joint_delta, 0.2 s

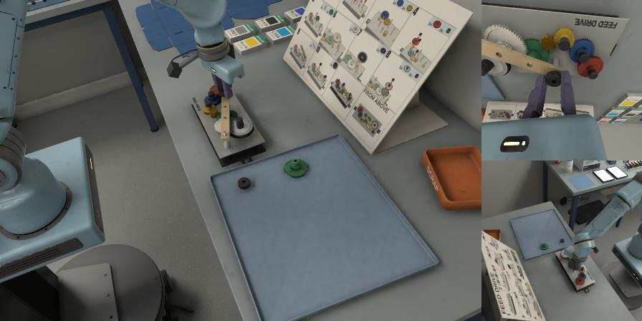R joints 4 27 8 104 -21 57 -25, 551 19 86, 1 0 -100, -29 96 -1, 23. Torso joints 404. Base. Camera 396 -674 589, 16 67 -73, 92 -36 -12

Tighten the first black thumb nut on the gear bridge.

R449505427488546504744490 B500500500
